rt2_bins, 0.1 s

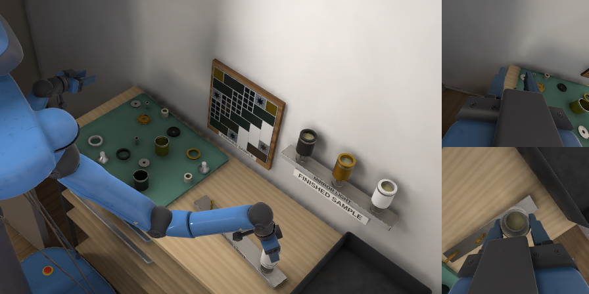R 475 -718 138, 26 -15 -95, -51 -86 0, 57. L 518 271 233, 94 12 -32, 12 -99 0, 42. Base. Camera -368 -1126 1573, 54 42 -73, 68 -73 8

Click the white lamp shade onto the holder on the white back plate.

0 128 128 125 128 128 128 136 128 128 128 128 128 128 142 128 128 128
